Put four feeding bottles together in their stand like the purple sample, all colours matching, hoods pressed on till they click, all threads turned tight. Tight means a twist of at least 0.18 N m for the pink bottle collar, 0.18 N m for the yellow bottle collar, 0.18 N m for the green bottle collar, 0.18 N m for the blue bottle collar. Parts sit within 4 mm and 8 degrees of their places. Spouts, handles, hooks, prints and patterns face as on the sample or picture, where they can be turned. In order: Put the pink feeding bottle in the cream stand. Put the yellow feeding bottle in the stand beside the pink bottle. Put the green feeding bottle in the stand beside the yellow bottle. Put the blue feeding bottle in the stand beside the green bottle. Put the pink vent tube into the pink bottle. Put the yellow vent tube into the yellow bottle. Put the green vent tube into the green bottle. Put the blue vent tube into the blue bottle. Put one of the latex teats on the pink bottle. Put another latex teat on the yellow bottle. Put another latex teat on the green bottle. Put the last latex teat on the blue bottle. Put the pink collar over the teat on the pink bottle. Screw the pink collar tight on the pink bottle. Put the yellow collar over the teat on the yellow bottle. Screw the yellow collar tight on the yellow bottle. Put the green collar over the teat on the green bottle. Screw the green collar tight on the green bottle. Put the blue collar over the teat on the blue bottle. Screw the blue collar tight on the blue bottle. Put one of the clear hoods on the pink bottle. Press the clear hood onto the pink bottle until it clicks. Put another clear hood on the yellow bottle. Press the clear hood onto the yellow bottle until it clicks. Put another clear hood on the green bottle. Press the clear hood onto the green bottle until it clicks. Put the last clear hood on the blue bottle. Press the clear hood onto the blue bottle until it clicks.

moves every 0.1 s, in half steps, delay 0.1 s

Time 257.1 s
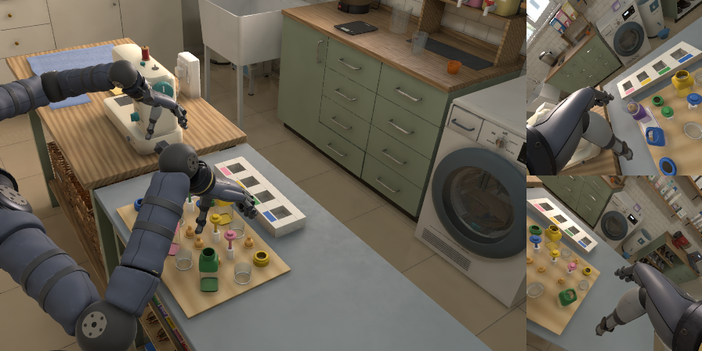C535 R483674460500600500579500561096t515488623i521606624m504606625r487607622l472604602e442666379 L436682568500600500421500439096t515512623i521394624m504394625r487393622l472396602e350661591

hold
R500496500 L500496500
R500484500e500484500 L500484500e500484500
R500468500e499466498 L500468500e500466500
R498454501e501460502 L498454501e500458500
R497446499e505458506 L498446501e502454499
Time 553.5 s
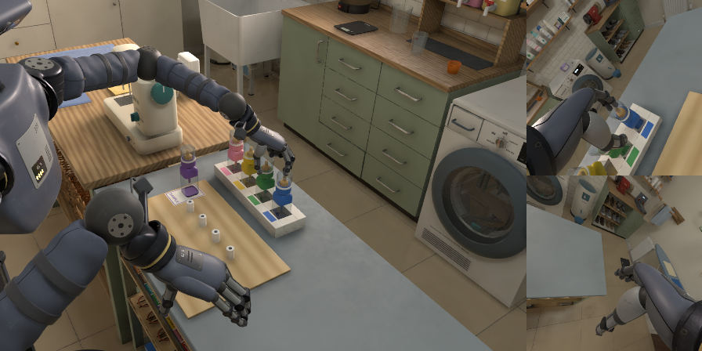C535 R482649377501600500600499506096t515488623i521606624m504606625r487607622l472604602e403641333 L513694539504600500400504496057t515488624i524416626m507417626r490459566l479461559e423639588

L489434494i500503499m500501500
L467424485i500504499m499504498e492464510
L444432475i500503500m499505498
L430448468
L425464466
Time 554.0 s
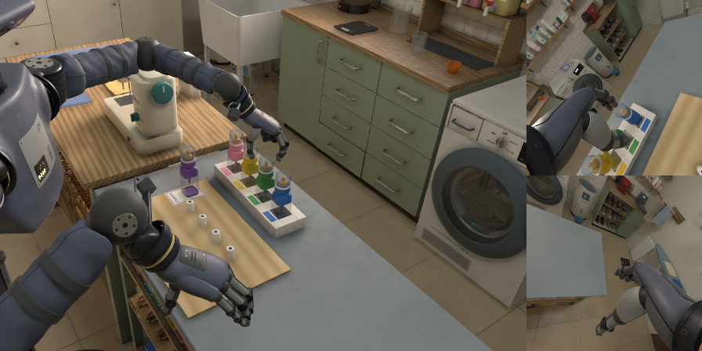C535 R482649377500600500600500506096t515488623i521606624m504606625r487607622l472604602e403641333 L506679536501600500400501496056t515489624i524418625m506417626r490459566l479461559e421632590

L432474467
L443478471
L460484481
L477492489
L490496493
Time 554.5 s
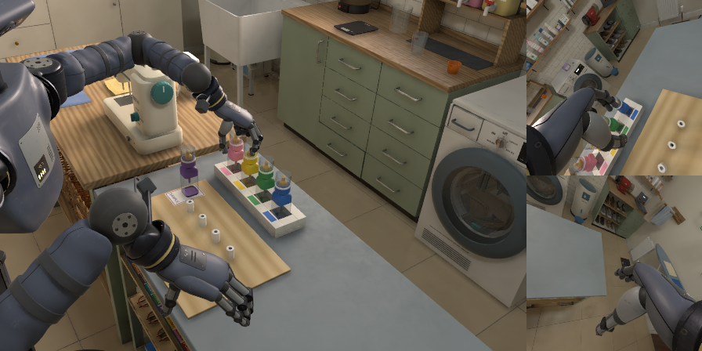C535 R482649377500600500600500506096t515488623i521606624m504606625r487607622l472604602e403641333 L489671528500600500400500496056t515489624i524418625m506418626r490459566l479461559e416629593

L497500499
hold
hold
hold
hold
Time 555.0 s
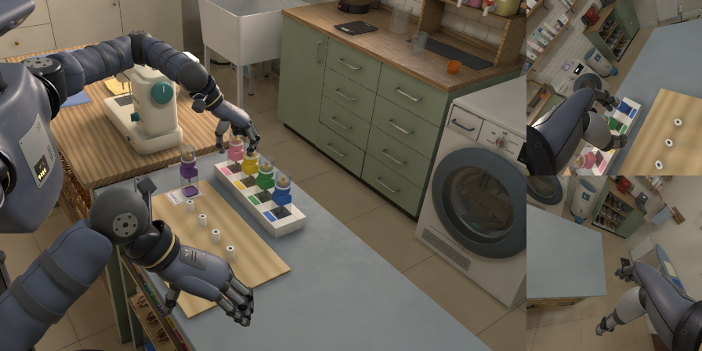C535 R482649377500600500600500506096t515488623i521606624m504606625r487607622l472604602e403641333 L488671528500600500400500496056t515489624i524418625m506418626r490459566l479461559e416629593

hold
hold
hold
hold
hold
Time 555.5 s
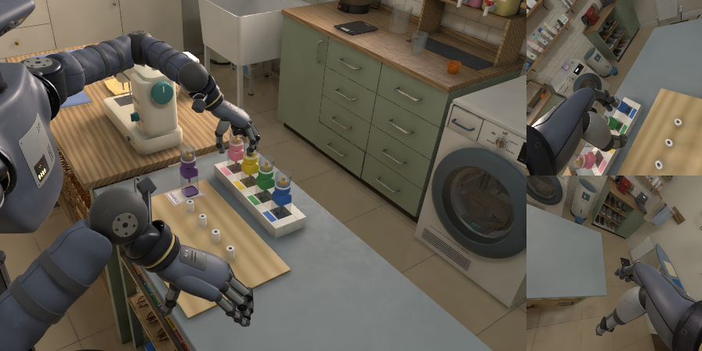C535 R482649377500600500600500506096t515488623i521606624m504606625r487607622l472604602e403641333 L488671528500600500400500496056t515489624i524418625m506418626r490459566l479461559e416629593

done
